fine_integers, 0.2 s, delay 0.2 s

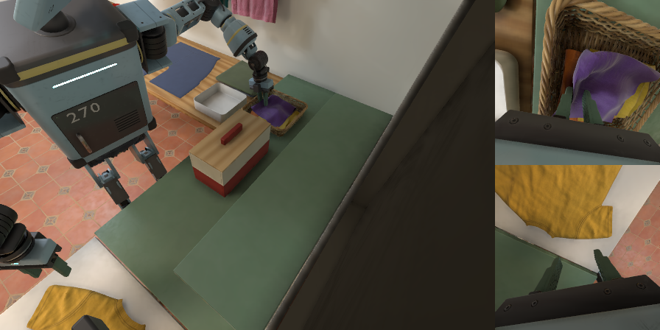R 416 -331 182, 7 -5 -100, -67 -74 -1, 61. L 202 661 53, 21 3 -98, 97 14 21, 20. Base. Camera 872 -122 817, -44 45 -78, 70 71 1
41567,-33127,18221,29074,-11196,1244,6052,20186,66133,5342,19536,22626,2442,1978,0,0,0

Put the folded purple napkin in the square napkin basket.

41566,-33114,18228,29085,-11200,1246,6052,19918,66115,6053,19534,22627,2451,1979,4,-7,-3
